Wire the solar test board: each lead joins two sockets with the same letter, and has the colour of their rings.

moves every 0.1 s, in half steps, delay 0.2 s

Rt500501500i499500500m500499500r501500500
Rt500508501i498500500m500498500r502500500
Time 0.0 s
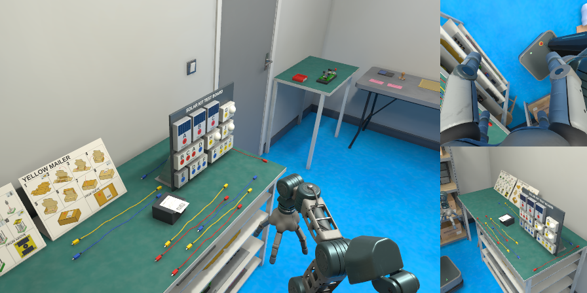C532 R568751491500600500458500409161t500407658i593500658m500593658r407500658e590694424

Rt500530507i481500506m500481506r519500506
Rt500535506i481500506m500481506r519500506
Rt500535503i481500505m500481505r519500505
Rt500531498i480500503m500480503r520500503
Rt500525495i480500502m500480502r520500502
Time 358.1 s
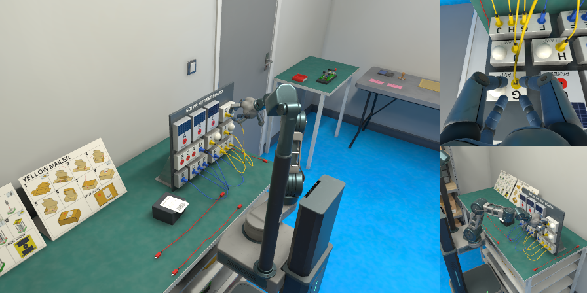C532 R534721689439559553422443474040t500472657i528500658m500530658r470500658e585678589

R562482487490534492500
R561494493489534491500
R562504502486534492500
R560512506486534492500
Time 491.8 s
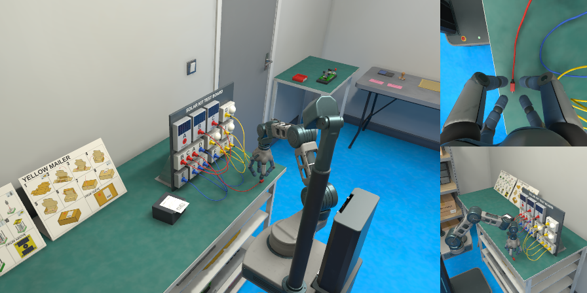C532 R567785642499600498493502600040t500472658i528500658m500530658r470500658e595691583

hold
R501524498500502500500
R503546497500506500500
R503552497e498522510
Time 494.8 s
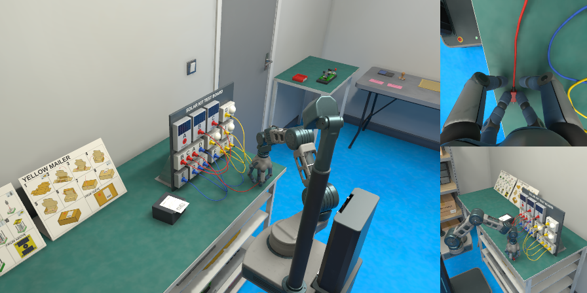C532 R568796641499600499495501600028t500472658i528500658m500518659r481500659e594695585

R490420492513472490500
R487410490512470492500
R482404486511468494500
R479402483511470494500
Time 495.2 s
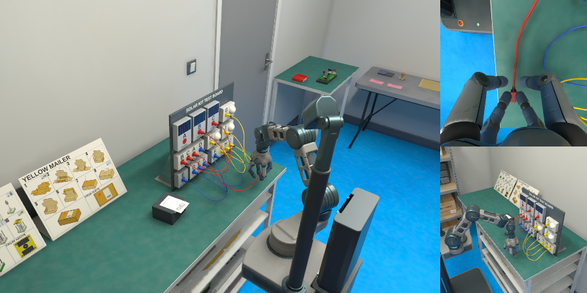C532 R567783640505600508477493597028t500472658i528500658m500518659r481500659e594688577

R476404479512470492500
R471406475514470493500
R467410469515470495500
R464414461514472497500
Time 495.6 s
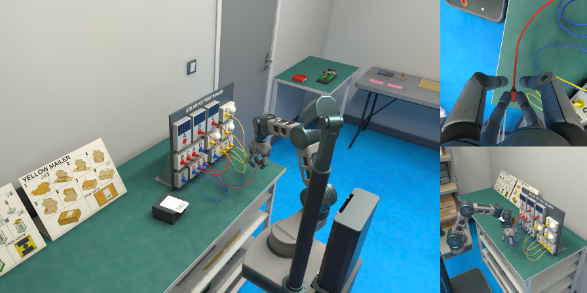C532 R562763637506598519455486588028t500472658i528500658m500518659r481500659e595680566

R461418458517472496500
R457424452517472496500
R451430445516474498500
R446438443515474500500
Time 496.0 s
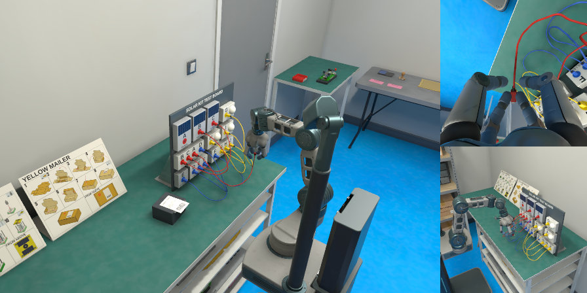C532 R555744630503595531437478574028t500472658i528500658m500518659r481500659e598675557

R440444442515472500500
R432450445513470501500e489500495
R426458449511468500500e478502500
R420468453508468501500
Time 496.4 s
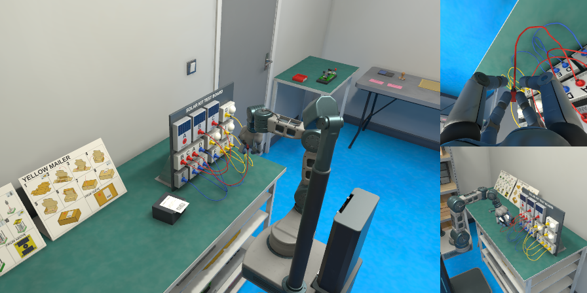C532 R544730618496591542424470557028t500472658i528500658m500518659r481500659e601674552

R410476460506468502500
R405486469506468502500
R403494477506468502500
R403504488506468502500
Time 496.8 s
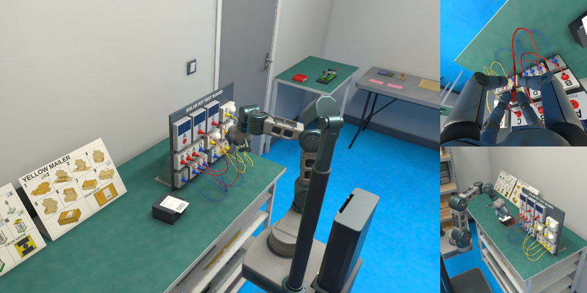C532 R527722609484588545413466536028t500472658i528500658m500518659r481500659e596674553

R402514500506470502500
R407522515503472503500
R411528526501472503500
R423528533499472502500
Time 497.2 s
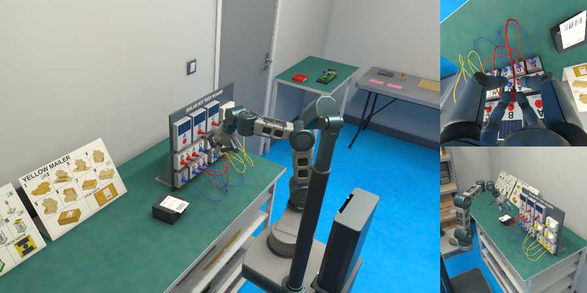C532 R506723606473586544408464514028t500472658i528500658m500518659r481500659e586675555

R434524538497472501500
R448518537497472501500
R458512532498472499500
R469508528498474499500
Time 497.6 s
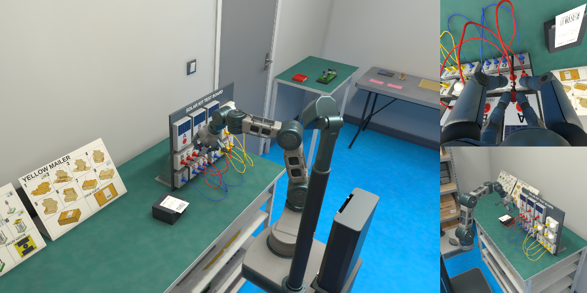C532 R489729611465586538407464495028t500472658i528500658m500518659r481500659e576677560

R475504522497478501500e487516525
R488502514499488502500e493512517
R495500507e498506506
R497500501501498503500e501500503
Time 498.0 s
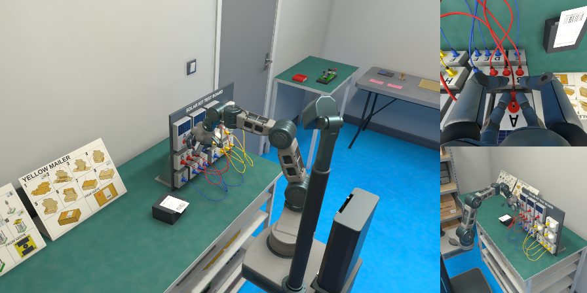C532 R481731617460587529409465479028t500472658i528500658m500518659r481500659e571680566

Re502500501
hold
R501498498500500500500
R501500498
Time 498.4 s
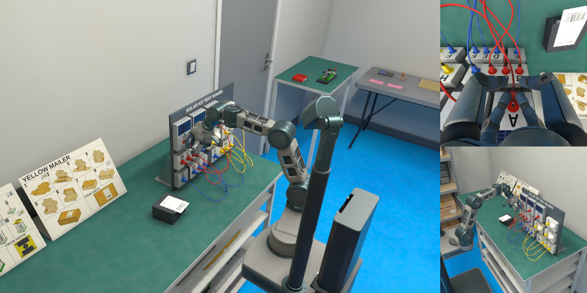C532 R480731618458586529410464476028t500472658i528500658m500518659r481500659e571681566

hold
R499500502
R491500505
R485500511
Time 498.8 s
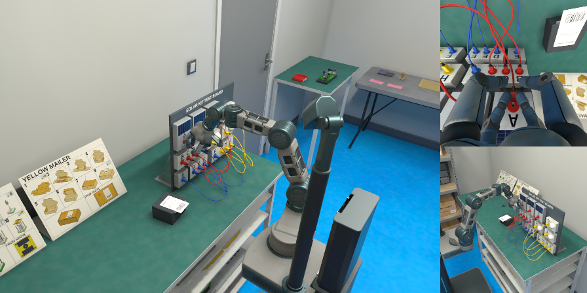C532 R480731618458586529410464476028t500472658i528500658m500518659r481500659e571681566

R484500513
R487500510
R491498505501500503500
R491496505503500503500
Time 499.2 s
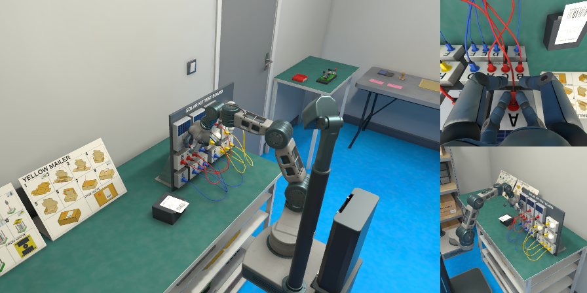C532 R478731620459587528410464477028t500472658i528500658m500518659r481500659e569681568

R493496506506500507500
R491496505509500510500
R491494507508500512500m500496497r504500497
R491494507506500511500m500495496r505500496
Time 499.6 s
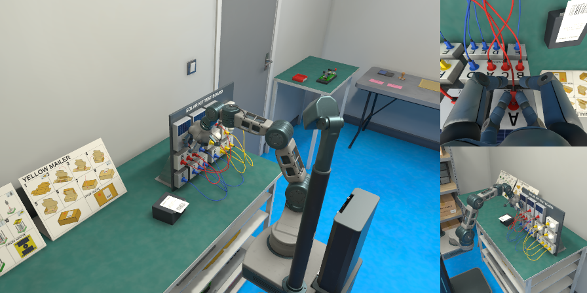C532 R477731620456585530410463476028t500472658i528500658m500518659r482500659e569681568

R489492506r506500496
Rm500492496r509500495
Rm500490496r512500495
Rm500488496r514500494
